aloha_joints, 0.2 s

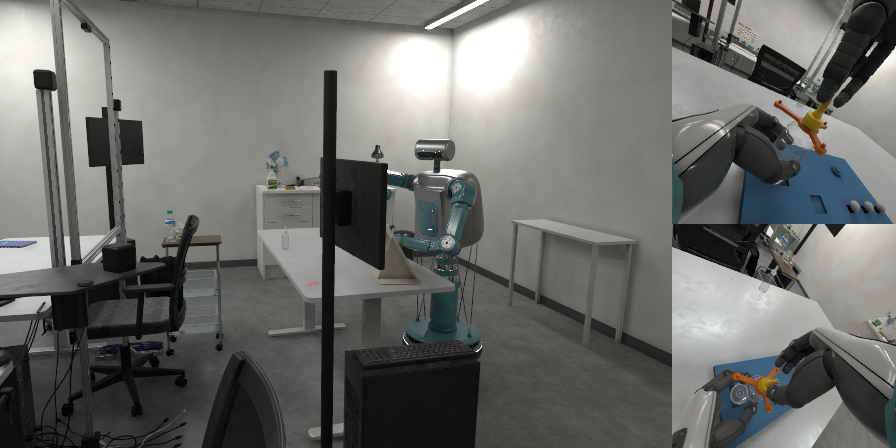R joints 114 13 -110 104 79 -102 148, 488 -100 162, 0 0 -100, 51 -86 0, 30, tips 15 24 124, 24 69 125, 6 69 125. L joints 32 17 -56 96 7 -20 98, 489 -98 58, 5 -94 -34, -100 -5 0, 26, tips 15 -27 124, 24 -67 125, 6 -69 125. Torso joints 239. Base. Camera 1636 2289 626, -37 -91 -17, -93 37 1
[0.552, 0.305, -0.984, 1.684, 0.127, -0.356, 1.713, 0.27, 0.015, -0.027, 0.124, 0.024, -0.067, 0.125, 0.006, -0.069, 0.125, 1.987, 0.226, -1.920, 1.821, 1.377, -1.779, 2.585, 0.31, 0.015, 0.024, 0.124, 0.024, 0.069, 0.125, 0.006, 0.069, 0.125, 0.239, 0.000, 0.000, 0.000]

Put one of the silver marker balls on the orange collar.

[0.552, 0.304, -0.984, 1.684, 0.126, -0.358, 1.713, 0.11, 0.014, -0.036, 0.122, 0.023, -0.062, 0.124, 0.006, -0.063, 0.123, 2.051, 0.296, -1.931, 1.934, 1.355, -1.739, 2.490, 0.32, 0.015, 0.024, 0.124, 0.024, 0.069, 0.125, 0.006, 0.069, 0.126, 0.238, 0.000, 0.000, 0.000]
